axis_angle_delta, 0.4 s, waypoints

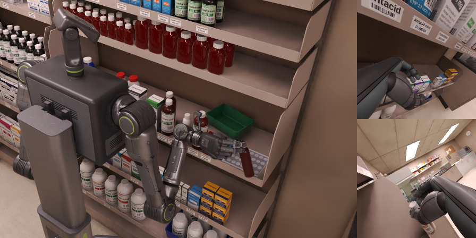R 360 -556 1268, 55 -82 -16, -74 -57 36, 18, tips 18 37 148, 29 74 150, 8 73 148, -12 51 67, -26 49 61. L 324 82 954, -15 -84 -53, -98 18 0, 44, tips 18 -25 148, 28 -86 149, 7 -87 149, -12 -48 79, -26 -47 71. Camera -712 -930 2189, 68 43 -59, 56 -83 4

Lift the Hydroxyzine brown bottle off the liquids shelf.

right position: -3.3 5.2 -15.4; rotation: 0.67 0.21 0.71 24.7; gripper: 0.4; thumb: 0.2 1.9 -0.6; index: -0.2 -1.4 -0.4; middle: 0.0 -0.6 -0.2; ring: 0.0 0.0 0.0; little: 0.1 -0.1 0.0
left position: -0.1 0.1 0.0; gripper: 4.4; thumb: 0.0 0.0 0.0; index: 0.0 0.0 0.0; middle: 0.0 0.1 0.0; ring: 0.0 0.0 0.1; little: 0.0 0.0 0.0
